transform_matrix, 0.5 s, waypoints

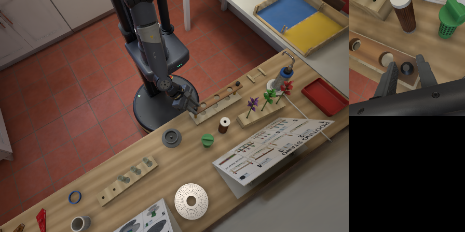R 473 -7 933, 51 39 -77, 61 -79 0, 33. Base. Camera 820 -246 1815, -39 14 -91, 53 84 -10
matrix: 0.609 0.609 0.508 0.473 0.469 -0.793 0.388 -0.007 0.640 0.002 -0.769 0.933; gripper: 0.033
base: 0.000 0.000 0.000

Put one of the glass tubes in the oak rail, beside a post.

matrix: 0.610 0.602 0.515 0.469 0.462 -0.798 0.386 -0.015 0.643 0.003 -0.766 0.958
